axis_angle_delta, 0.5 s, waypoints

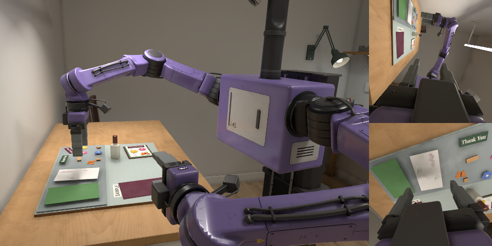R 600 -233 953, 0 1 -100, -24 -97 -1, 94. L 479 188 1029, 0 -100 0, 0 0 100, 52. Base. Camera 664 687 1268, -41 -88 -25, -91 42 4

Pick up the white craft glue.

right position: -10.3 -8.9 3.0; rotation: -0.03 0.02 -1.00 19.6; gripper: 8.6
left position: 0.0 0.0 0.0; rotation: 0.72 -0.61 0.33 0.1
base: 0.0 0.0 0.0
